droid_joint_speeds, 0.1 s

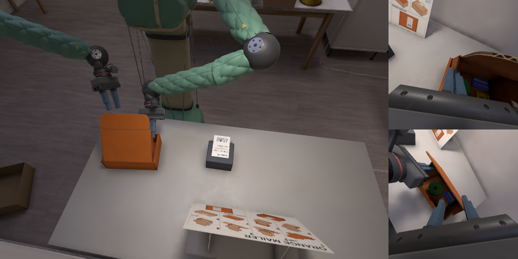R joints 97 41 -126 134 15 -58 44, 637 -61 261, 67 33 -67, 75 -29 60, 40. L joints 81 32 -126 121 4 -89 129, 687 96 140, 86 12 -50, 18 -98 8, 2. Torso joints 873. Base. Camera 1189 375 959, -56 -10 -82, -13 99 -3

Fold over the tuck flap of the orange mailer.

[0.21, -0.24, -0.08, -0.17, 0.43, 0.28, -0.82, 0.70, 0.00, 0.00, 0.00, 0.01, 0.00, -0.01, 0.00, 0.97, -0.003, 0.000, 0.000, 0.00]
